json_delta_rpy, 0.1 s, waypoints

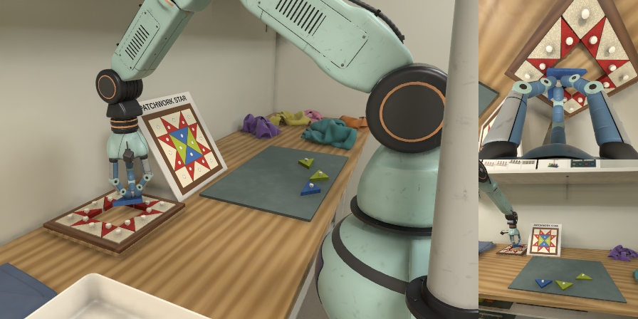R 557 1 82, -1 -1 -100, 96 27 -2, 8, tips 0 -12 146, 11 6 146, -10 6 146. Base. Camera -2 550 419, 42 -85 -33, -90 -45 1

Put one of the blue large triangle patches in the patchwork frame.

{"arm": {"position": {"x": 39.5, "y": 20.5, "z": -9.4}, "rotation": {"roll": 0.3, "pitch": -0.4, "yaw": -1.8}, "grip": 0.00, "thumb": {"thumb_x": 0.0, "thumb_y": 3.9, "thumb_z": -2.5}, "index": {"index_x": -6.4, "index_y": -4.6, "index_z": -3.3}, "middle": {"middle_x": 5.7, "middle_y": -2.6, "middle_z": -3.0}}, "base": {"forward": -0.6, "left": -0.1, "turn_left": 0.0}}
